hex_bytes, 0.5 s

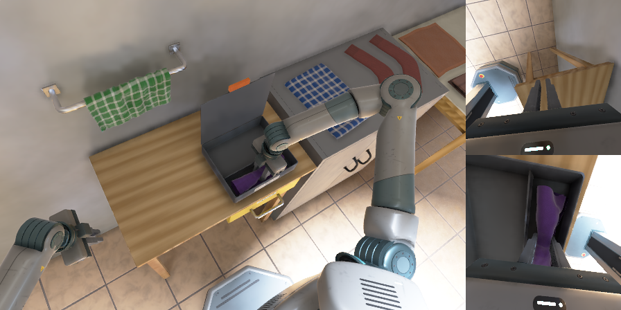R 194 1027 459, -4 100 -3, 55 0 -84, 32. L -315 943 200, 11 97 22, -47 -14 87, 14. Base. Camera 1054, 8 89 46, 100 -9 0

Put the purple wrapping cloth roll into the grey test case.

80380A804800800800CCB800800800800800800E46800800800
